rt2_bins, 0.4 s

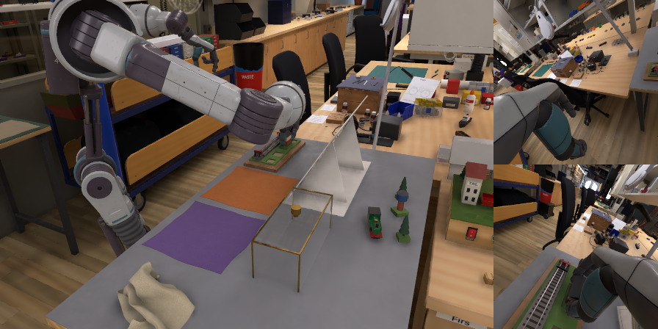R 669 -99 913, -10 14 -99, 82 57 0, 40, tips 21 25 153, 34 85 155, 9 86 154. L 522 403 1128, 0 0 -100, -100 0 0, 35, tips 21 -20 153, 21 -96 155, 9 -54 93. Base. Camera -97 -1350 1506, 38 82 -44, 90 -44 -3

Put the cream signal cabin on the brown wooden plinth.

0 128 128 128 128 128 128 201 128 128 128 128 128 128 128 128 128 128 128 128 128 128 128 180 128 128 128 128 128 128 128 128 128 128 128 128
